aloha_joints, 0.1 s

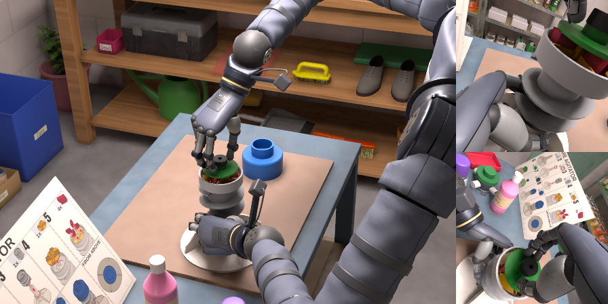R joints 96 30 -106 107 79 -41 20, 492 9 223, 1 -1 -100, 46 89 0, 34, tips 15 22 124, 24 71 125, 6 71 125, -10 41 64, -22 39 57. L joints 23 38 -64 105 -11 -27 125, 490 15 72, 18 -83 -53, -98 -21 0, 59, tips 16 -11 124, 24 -85 125, 7 -85 125, -10 -43 56, -22 -42 51. Torso joints 711. Base. Camera 17 1151 1040, 31 -78 -54, -94 -35 -4
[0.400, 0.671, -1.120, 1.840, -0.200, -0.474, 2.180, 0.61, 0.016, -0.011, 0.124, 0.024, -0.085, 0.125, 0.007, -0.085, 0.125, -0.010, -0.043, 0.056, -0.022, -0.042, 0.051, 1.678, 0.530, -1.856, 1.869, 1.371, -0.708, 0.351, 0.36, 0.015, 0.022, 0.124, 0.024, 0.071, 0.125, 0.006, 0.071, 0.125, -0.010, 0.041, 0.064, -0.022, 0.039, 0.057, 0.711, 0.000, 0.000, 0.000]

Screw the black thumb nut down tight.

[0.405, 0.674, -1.123, 1.845, -0.193, -0.479, 2.179, 0.46, 0.016, -0.043, 0.117, 0.022, -0.068, 0.123, 0.005, -0.068, 0.121, -0.010, -0.043, 0.056, -0.022, -0.042, 0.051, 1.620, 0.525, -1.775, 1.756, 1.709, -0.755, -0.226, 0.36, 0.015, 0.022, 0.124, 0.024, 0.072, 0.125, 0.006, 0.071, 0.125, -0.010, 0.041, 0.065, -0.021, 0.039, 0.059, 0.709, 0.000, 0.000, 0.000]
